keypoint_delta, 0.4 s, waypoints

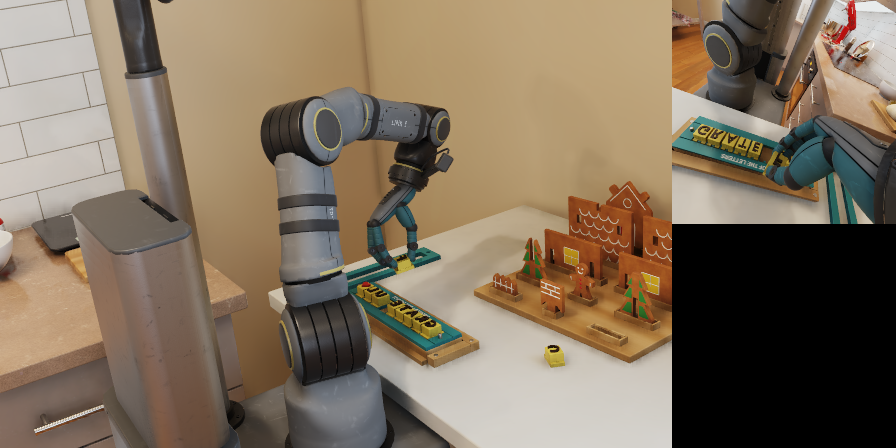R 41 521 1221, 19 94 -29, -96 13 -23, 18, tips 13 24 104, 18 53 105, 4 55 105. Base. Camera 618, -4 35 94, 99 12 0

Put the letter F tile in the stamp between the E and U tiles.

R474531481481502493514493488t500518494i499488495m500492497 B500500500
